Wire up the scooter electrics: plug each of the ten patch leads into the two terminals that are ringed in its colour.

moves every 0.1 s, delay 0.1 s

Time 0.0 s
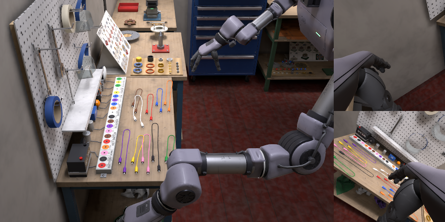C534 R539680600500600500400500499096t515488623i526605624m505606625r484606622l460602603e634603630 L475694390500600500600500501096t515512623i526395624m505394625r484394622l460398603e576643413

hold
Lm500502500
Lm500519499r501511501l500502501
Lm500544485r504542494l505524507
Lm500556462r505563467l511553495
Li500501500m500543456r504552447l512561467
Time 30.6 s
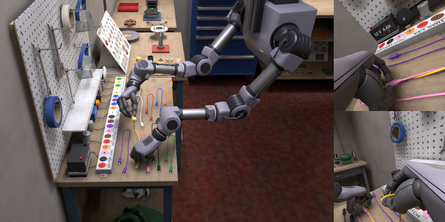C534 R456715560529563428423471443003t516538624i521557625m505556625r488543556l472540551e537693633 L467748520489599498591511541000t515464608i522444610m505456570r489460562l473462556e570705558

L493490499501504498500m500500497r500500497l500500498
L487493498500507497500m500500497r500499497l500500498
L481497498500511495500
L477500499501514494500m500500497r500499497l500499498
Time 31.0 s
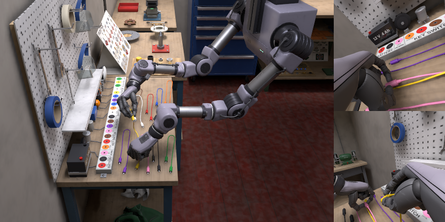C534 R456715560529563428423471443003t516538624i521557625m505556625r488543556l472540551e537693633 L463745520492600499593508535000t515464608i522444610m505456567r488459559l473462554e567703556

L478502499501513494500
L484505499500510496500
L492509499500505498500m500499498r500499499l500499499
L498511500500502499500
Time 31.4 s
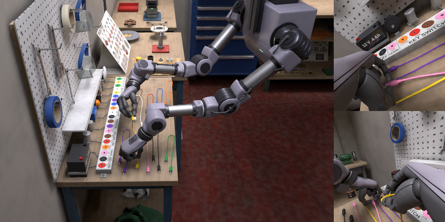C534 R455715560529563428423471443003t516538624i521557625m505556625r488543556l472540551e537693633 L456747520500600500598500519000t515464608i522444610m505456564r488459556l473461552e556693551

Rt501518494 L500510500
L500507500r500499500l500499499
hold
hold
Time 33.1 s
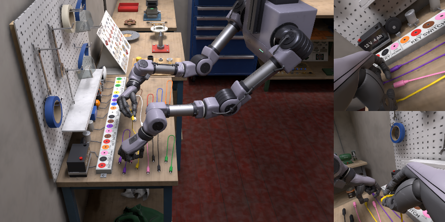C534 R456715560529563428423471443003t515538625i521556625m505556625r488543556l472540551e537693633 L458743517500600500599500516010t515472609i522436610m505457574r489460566l473462559e557694548

L510491484500505500500
L506495487500504500500
L502499493
hold
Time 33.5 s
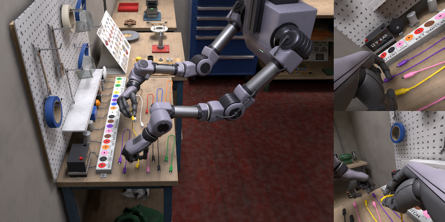C534 R456715560529563428423471443003t515538625i521556625m505556625r488543556l472540551e537693633 L462739510500600500600500509010t515472609i522436610m505457574r489460566l473462559e560696543

L500500500
hold
R500500502
R499500510 L503496504500496500500
R497500519 L505493508500491500500
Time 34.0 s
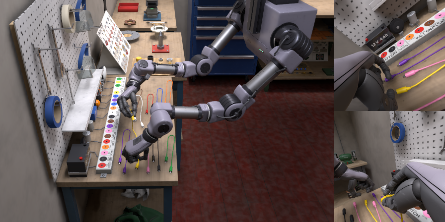C534 R456715560529563428423471443003t515538625i521556625m505556625r488543556l472540551e537693633 L462739510500600500600500508010t515472609i522436610m505457574r489460566l473462559e560695542

R497500522 L504493511501489499500
R497500518 L502496510500489499500
R498500509 L497497508500490500500
Rt504519492 L496501506500493500500
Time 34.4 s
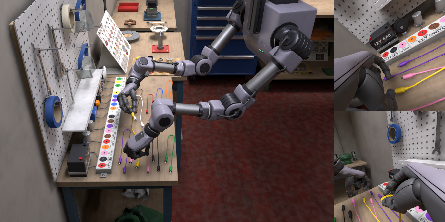C534 R455715568529563429423471443003t515538625i521556625m505556625r488543556l472540551e536695637 L463736513500600501598500522010t515472609i522436610m505457574r489460566l473462559e561698547

L496501504
R500499500 L499500501499499500500
hold
L500500500500500500500
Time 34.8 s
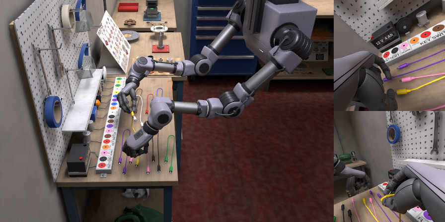C534 R454715569529563428423471443003t515538624i521556625m505556625r488543556l472540551e536695638 L462736515500600500596500528010t515472609i522436610m505457574r489460566l473462559e560697550

hold
L500500499
hold
hold
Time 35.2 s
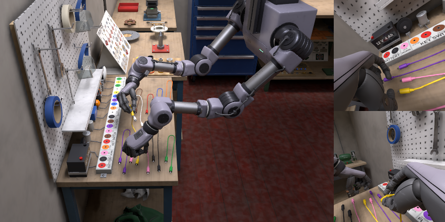C534 R454715569529563428423471443003t515538624i521556625m505556625r488543556l472540551e536695638 L462736515500600500596500528010t515472609i522436610m505457574r489460566l473462559e560697550

hold
L500501499
hold
hold
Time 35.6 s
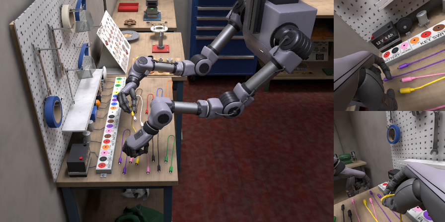C534 R454715569529563428423471443003t515538624i521556625m505556625r488543556l472540551e536695638 L462736515500600500596500528010t515472609i522436610m505457574r489460566l473462559e560697550

hold
L500507501500500505500
L500516503500500510500
L501524504499501514500
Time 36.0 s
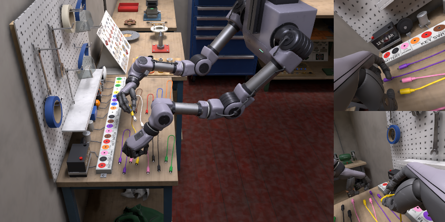C534 R454715569529563428423471443003t515538624i521556625m505556625r488543556l472540551e536695638 L462738515496600500596504528010t515472609i522436610m505457574r489460566l473462559e561698550

R501501500 L500524504499501514500
L500522503500500510500
L500519501500500505500
L500514500
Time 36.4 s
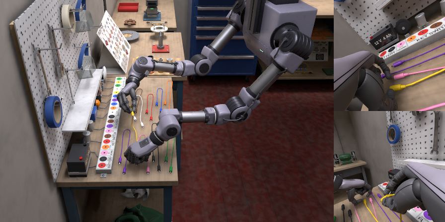C534 R455715569529563429423471443003t515538624i521556625m505556625r488543556l472540551e536695638 L461748516480598500594519527010t515472609i522436610m505457574r489460566l473462559e569705552

Rt502518493m500491496 L500509500
L500504500
L500503500
hold
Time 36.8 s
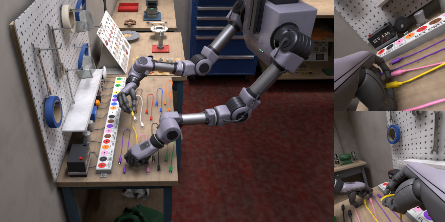C534 R454715569529563428423471443003t515538624i521556625m505556625r488543556l472540551e536695638 L461750516479598500594520527010t515471608i522436610m505457574r489460566l473462559e569705552

hold
L500503501i500501500
L501503502t500497501i500504500
Lt500496501i500505500
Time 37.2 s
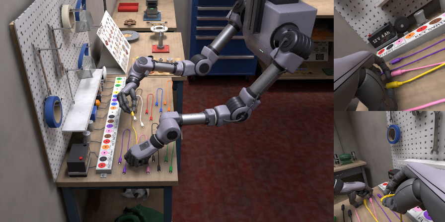C534 R454715569529563428423471443003t515538624i521556625m505556625r488543556l472540551e536695638 L461750516480598500594520527009t515471608i522437610m505457574r489460566l473462559e569705552

Li499505500
L500502501t500497501i499505500
Lt500498500i499505500
L500502501t500498500i499505500
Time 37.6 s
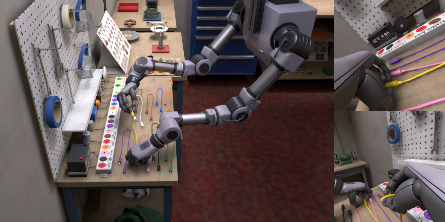C534 R454715569529563428423471443003t515538624i521556625m505556625r488543556l472540551e536695638 L461750517480598500594520527002t515467608i522442610m505457574r489460566l473462559e569705552

L500501501t500501500i500501499
L500497501t501499499i500503498m500500499r500500499l500500499
L501493501t501496498i500505496m500500497r500500497l500500497
L500488500t501494497
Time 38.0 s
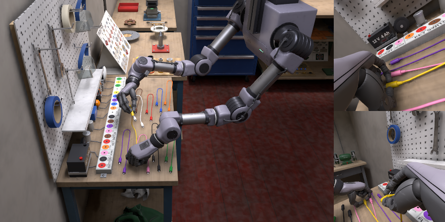C534 R454715569529563428423471443003t515538624i521556625m505556625r488543556l472540551e536695638 L461749517480598500594520527001t516467608i522445609m505457574r489460565l473462559e569705552

L500486500t501493498i500506497m500500497r500500497
L499486500m500500497r500500497l500500498
L500491500m500500497l500500498
L500495500m500500497r500500497l500500498
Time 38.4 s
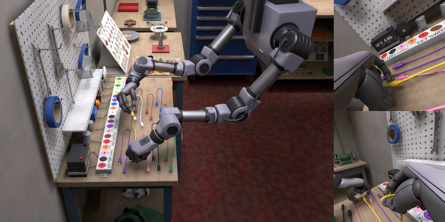C534 R454715569529563428423471443003t515538624i521556625m505556625r488543556l472540551e536695638 L461744517480598500594520527000t516466608i522445610m505456570r489460561l473462556e569705552

Lm500500497r500499497l500499498
hold
Li500507496m500500497r500499498l500499498
hold
Lm500500497r500499498l500499498
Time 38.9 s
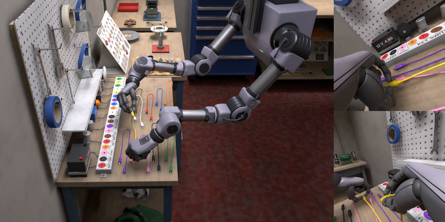C534 R454715569529563428423471443003t515538624i521556625m505556625r488543556l472540551e536695638 L461743517480598500594520527000t516466608i522445610m505456566r488458558l473461553e569705552

hold
hold
Lm500499499l500499499
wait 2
R496492511505503500500 L501488503505498497500
R493484523511506499500 L502475506510496494500
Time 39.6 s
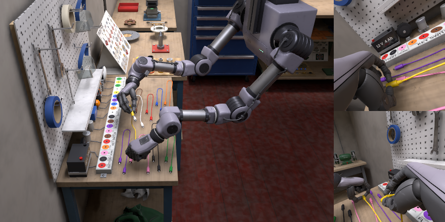C534 R454715569529564429423472443003t515538624i521556625m505556625r488543556l472540551e536695638 L462743517480598500594519527001t516466608i522445610m505455563r488458556l472459551e569705552

R489477535516509499500 L503462509514494491500
R487475540518511499500 L504457512517493489500
R488476541518512499500 L506454513519492487500
R489478539517511499500 L506453513520492486500
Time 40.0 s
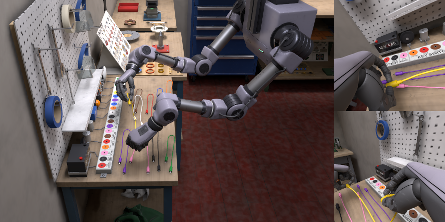C534 R449706586520579443414486451003t515538624i521556625m505556625r488543556l472540551e536695639 L464726523494597523592497539001t516466608i522445610m505455563r488458556l472459551e562699550

R491484529513509499500 L506458511519493487500
R494489519509506499500 L505465510516494489500
R498496510505503499500 L504475507512495492500
L502484505508497495500
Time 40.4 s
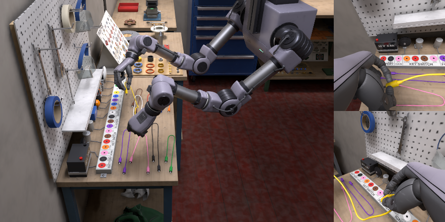C534 R447701595516586452409494458003t515538624i521556625m505556625r488543556l472540551e534693639 L467711528505590543586474544001t516466608i522445610m505455563r488458556l472459551e555692546

L501492503
hold
hold
hold
B499495498
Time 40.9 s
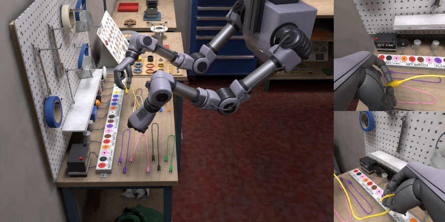C534 R447701595516587453409494458003t515538624i521556625m505556625r488543556l472540551e534693639 L467709528506588547585471544001t516466608i522445610m505455563r488458556l472459551e554690546

Rt502520492i499491497m500492496 B498481494
B496464489
R499499505 B494452485
L500501504 B493447483
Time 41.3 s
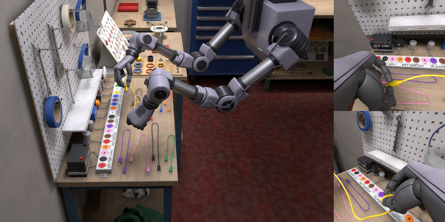C534 R446701604516586452409494459003t515538624i521557625m505556625r488543556l472540551e533693647 L465708537507588546586471543001t516466608i522445610m505455563r488458556l472459551e552690553

B493449483
B495459487
B497475492
hold
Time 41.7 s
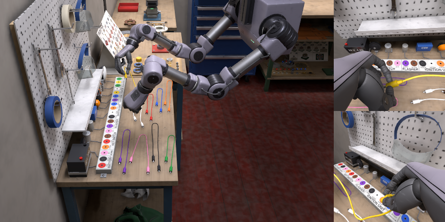C534 R443701634513587452407494464003t515539624i521557625m505556625r488543556l472540551e533693671 L459709566509588546587470538001t516466608i522445610m505455563r488458556l472459551e547690577

hold
hold
hold
hold
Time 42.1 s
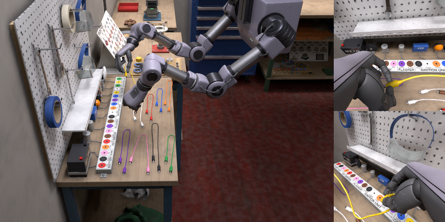C534 R443701635513586451407494464003t515539624i521557625m505556625r488543556l472540551e533693674 L459709567510588546588471538001t516466608i522445610m505455563r488458556l472459551e547690579

hold
hold
hold
hold
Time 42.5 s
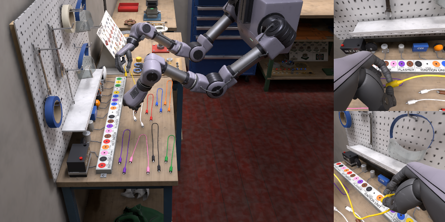C534 R443701636513587452407494464003t515539624i521557625m505556625r488543556l472540551e533693674 L459709568510588546588471538001t516466608i522445610m505455563r488458556l472459551e547690579

hold
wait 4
R496505511504506499500 L495503513504500499500t500494497r500499500
R491510523508512499500 L489507528509500499500
R486514535511517499500 L484511543514500498500
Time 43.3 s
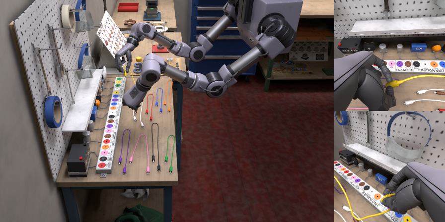C534 R442702639511588454405496469003t515539624i521557625m505556625r488543556l472540551e533693674 L457709571510586549587468537001t515466608i522445610m505455563r488457556l472459551e546690580

R484517541513520499500 L482514550516500498500
R483519545515523499500 L481515554518500498500
R483520547516524499500 L482517555518499497500
R484520548517524500500 L484517552517499497500
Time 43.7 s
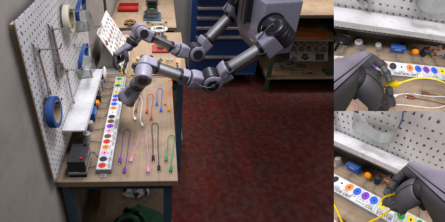C534 R435709656502595469400501497003t515539624i521557625m505556625r488543556l472540551e533694676 L451715593513572568586458528000t515466608i522445610m505455563r488457556l472459551e543687586

R484520548517523500500 L486516547515499498500
R485521543516521501500 L491512535511499498500
R487522536514518501500 L494508523507499499500
R491524525510512501500 L497504510504499500500
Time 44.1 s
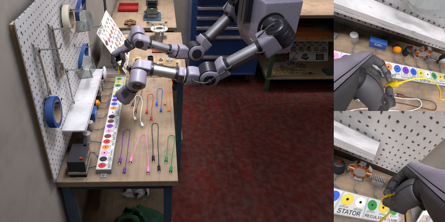C534 R428718676496600491404498528003t515539624i521557625m505556625r488543556l472540551e532694678 L446720610515558580584450520000t515466608i522445610m505455563r488457556l472459551e541683591

R494526516506507501500
R496525507503503501500 L500500500
R498523502
R499517500
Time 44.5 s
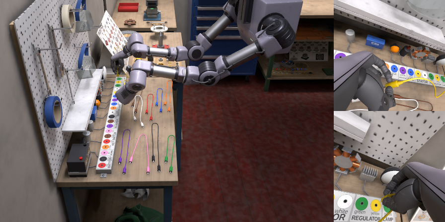C534 R426728682494600499407495536003t515539624i521557625m505556625r488543556l472540551e532694679 L445721612515556582584449520000t515466608i522445610m505455563r488457556l472459551e540683592

R500511500
R500505500
hold
hold
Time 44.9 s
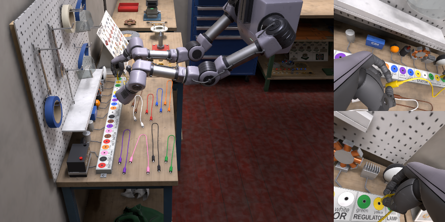C534 R426732682494600499407495536003t515539624i521557625m505556625r488543556l472540551e532694679 L445721612514556582584449520000t515466608i522445610m505455563r488457556l472459551e540683592

R500500500
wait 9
R500502500t503524490i499488495m500489495
R501503499501500500500t505533483i499483492m500485491
R501504499502501499500t505534482i499482492m500484491
R501504498t505534482
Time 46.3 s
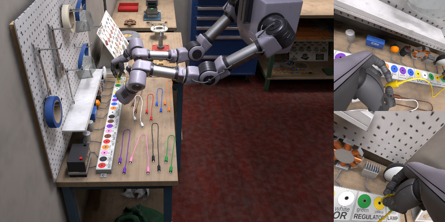C534 R426733682495600501407495537002t515540624i521556625m505557625r488543556l472540551e532694679 L445721612514556582584449520000t515466608i522445610m505455563r488457556l472459551e540683592

R501505499501500500500
R502508500
R503510500
R504512500
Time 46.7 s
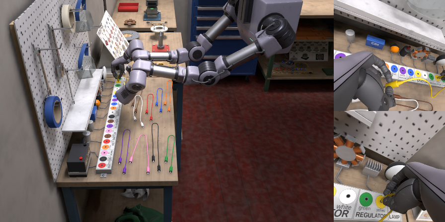C534 R426735681494600502407494537002t514540624i521557625m505557625r488543556l472540551e533695678 L445720612514556582584449520000t515466608i522445610m505455563r488457556l472459551e540683592

R505514499
R507516499
R508518499
R509520499
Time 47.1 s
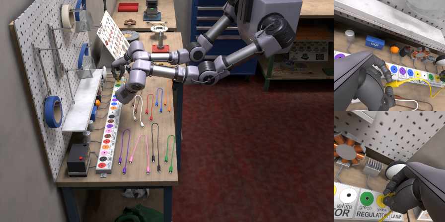C534 R427737681493600502407493537001t514541623i521557625m505557625r488543556l472540551e534696678 L445720612514556582584449520000t515466608i522445610m505455563r488457556l472459551e540683592

R508517499
Lt502495498
hold
hold
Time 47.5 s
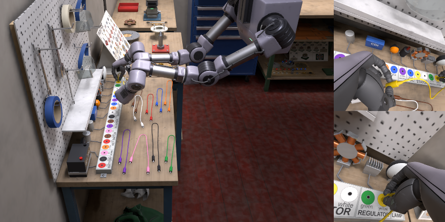C534 R427737681492600502407492537001t514541623i521557625m505558625r488543556l472540551e535697678 L445720612514556582584449520001t515466608i522445610m505455563r488457556l472459551e540683592

R508517500
hold
R507516500
R506513500
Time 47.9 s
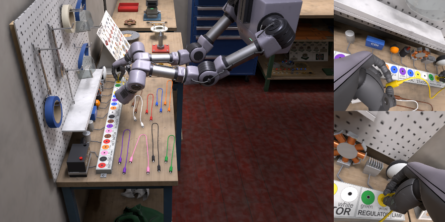C534 R427737681492600502407492537001t514541623i521557625m505558625r488543556l472540551e535697678 L445720612514556582584449520001t515466608i522445610m505455563r488457556l472459551e540683592

R504508500t505532483
R501504500t504523489i499488495m500488494r500499502l500499502
R500500500t502503498i500500499m500499498r500497506l500499504
R500499500t501489501i501508500m500507500r500499507l501497506
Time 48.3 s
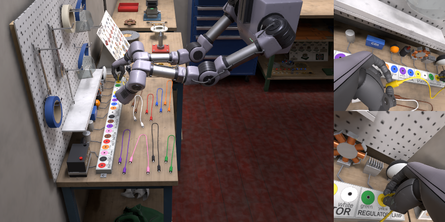C534 R427736681494600502407494537003t515540623i521558625m505558625r488542558l472539552e533695678 L445721612514556582584449520001t515466608i522445610m505455563r488457556l472459551e540683592

R500498500t500487501i501508500m500508500r500499506l501498506
R499492500t500486501i501508500m500508501r500499505l500499505
R499485500t500493501i500503501m500504501
R500478498499499500500t500499500m500501500
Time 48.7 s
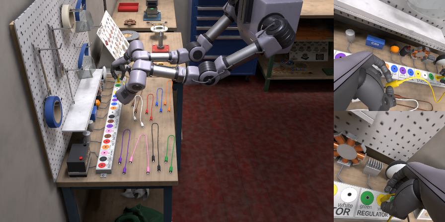C534 R427734681495600502407494537024t515528624i522566625m505566625r489540565l473537558e533695678 L445720612514556582584449520001t515466608i522445610m505455563r488457556l472459551e540683592

R502476494497496500500i500499500m500499500
R504475484493491500500
R506477474490486500500
R508479464485480500500
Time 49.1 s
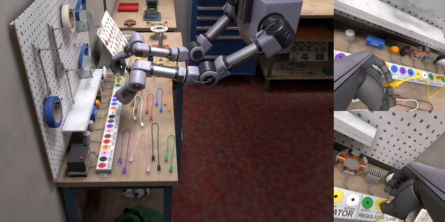C534 R428725677494600495404496529023t515528624i522566625m505566625r489540566l473538559e533695678 L445720612514556582584449520001t516466608i522445610m505455563r488457556l472459551e540683592

R509481458482477500500
R510482455481475501500
R510482454481475501500
R509484455481475501500
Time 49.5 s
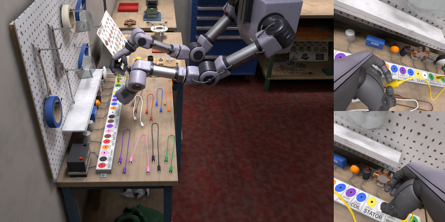C534 R432717659499596470400498497023t515528624i522566625m505566625r489540566l473538559e534695678 L445720612514556582584449520001t516466608i522445610m505455563r488457556l472459551e540683592

R508484455480474501500
R508486455480475500500
R508487455480475500500
R507488455481476500500
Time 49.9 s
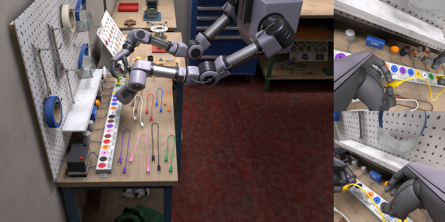C534 R436710639513585448407492464023t515528624i522566625m505566625r489540566l473538559e531693679 L445721612514556582584449520001t516466608i522445610m505455563r488457556l472459551e540683592

R506490460483478500500
R505492469486484500500
R503495481491490500500
R502498490495495500500
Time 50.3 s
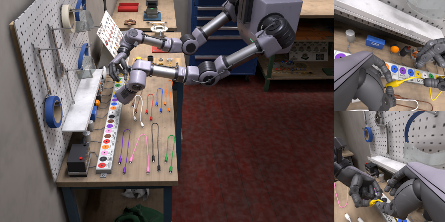C534 R439706623529572437421480442023t515528624i522566625m505566625r489540566l473538559e523684679 L445721612514556582584449520001t516466608i522445610m505455563r488457556l472459551e540683592

R500500497
hold
hold
R501501499
R505506495500501501500
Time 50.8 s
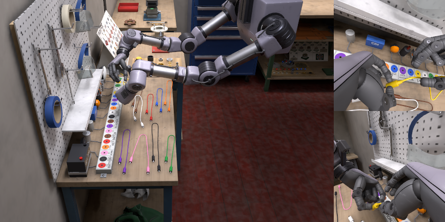C534 R439705622530571436422479441023t515528624i522566625m505566625r489540566l473538559e522683679 L445721612514556582584449520001t516466608i522445610m505455563r488457556l472459551e540683592

R510512491501501503500
R512515488501501503500
R510515488501501502500
R507513490
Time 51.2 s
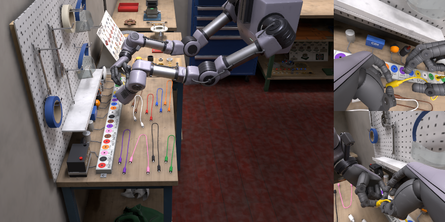C534 R442710618527572436422477442023t515528624i522566625m505566625r489540566l473538559e527688676 L446721612515556582584449520001t516466608i522445610m505455563r488457556l472459551e540683592

R505512491t500501500i500499500m500498500
R503509493t500504500i500496500m500495500
R502506495m500495500
Rt500504500i500495500m500495500
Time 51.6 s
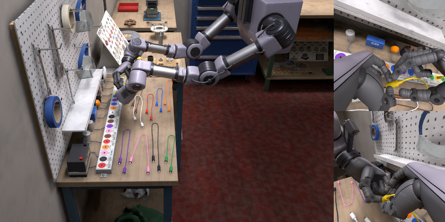C534 R444714615526572436422477442020t515529624i522564625m505564625r489540566l473538559e529689674 L445721612514556582584449520001t516466608i522445610m505455563r488457556l472459551e540683592

Rt500504500i500495500m500495500
Ri500495500m500495500
Rt500504500i500495500m500494500
Rt500504500i500495500m500494500
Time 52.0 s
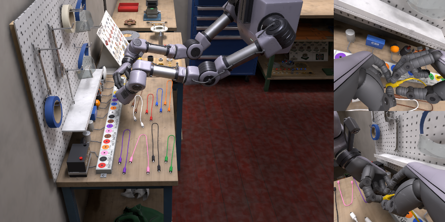C534 R444715615526573436422477442009t515534624i521558625m505558626r489540566l473538559e529690674 L445721612514556582584449520001t516466608i522445610m505455563r488457556l472459551e540683592

Rt499500500i500499500m500499500
Rt501508497i500495498m500495497r500500499
Rt501517494i499491496m500491495r500500497l500500498
Rt502522492i499488495m500488494
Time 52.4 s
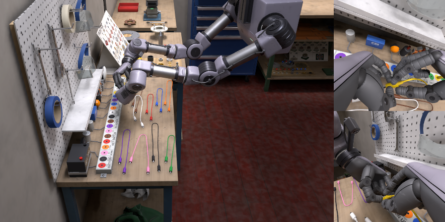C534 R444715615526573436422477442006t515535624i521556626m505555626r489540566l473538559e529690674 L445721612514556582584449520001t515466608i522445609m505455563r488457556l472459551e540683592

Ri499489496m500489495r500500497l500500497
Rr500500497
Rl500500498
Rr500500497l500500498 Lt500497499i500503498
